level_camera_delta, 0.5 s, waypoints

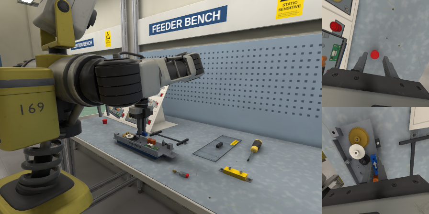R -92 281 819, 0 100 0, 67 0 74, 13. L -372 280 1142, 13 98 -12, -67 0 -74, 45. Base. Camera 343, 0 20 98, 100 0 0

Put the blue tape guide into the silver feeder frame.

R500508500500500500487 L501499500500501500500 B500500500
